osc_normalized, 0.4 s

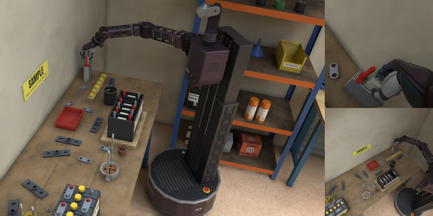R 575 -518 929, 0 0 -100, 95 -31 0, 28, tips 12 19 105, 18 60 106, 3 60 105, -10 60 102, -23 61 92. Base. Camera 977 1372 2011, -37 -71 -59, -92 37 13

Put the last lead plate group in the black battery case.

[-0.003, 0.000, -0.061, 0.000, 0.000, 0.000, 0.30, 0.000, 0.000, 0.000, 0.000, 0.000, 0.000, 0.000, 0.000, 0.000, 0.000, 0.000, 0.000, 0.000, 0.000, 0.000, 0.000, 0.000, 0.000]
